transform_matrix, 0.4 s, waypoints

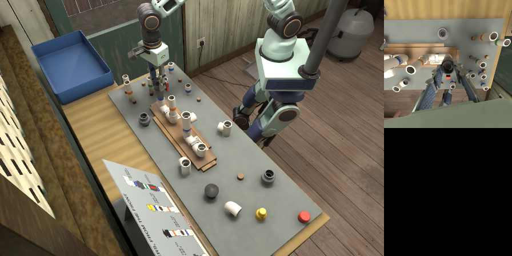R 528 202 184, 1 0 -100, 77 -64 1, 33. Base. Camera 362 1001 926, 3 -61 -79, -100 -3 -1
matrix: 0.640 0.768 0.008 0.528 0.768 -0.640 -0.001 0.202 0.004 0.007 -1.000 0.184; gripper: 0.033
base: 0.000 0.000 0.000

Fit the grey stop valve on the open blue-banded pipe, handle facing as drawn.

matrix: 0.643 0.766 -0.005 0.527 0.766 -0.643 -0.004 0.202 -0.006 -0.001 -1.000 0.184; gripper: 0.058
